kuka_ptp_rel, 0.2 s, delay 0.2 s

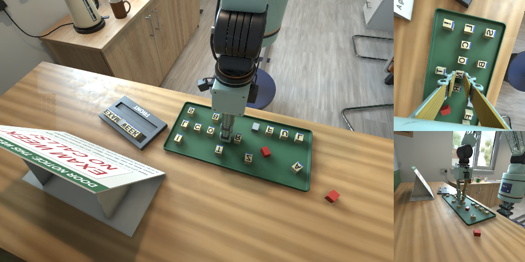R joints -4 52 103 0 25 90, 810 51 38, 0 0 -100, -100 -6 0, 27. Torso joints 155. Camera 1179 107 592, -51 -23 -83, -33 94 -5

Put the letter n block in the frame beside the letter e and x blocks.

PTP_REL {A1 0.08, A2 -1.09, A3 0.13, A4 -0.01, A5 0.95, A6 -0.08}
GRIP(17.0)
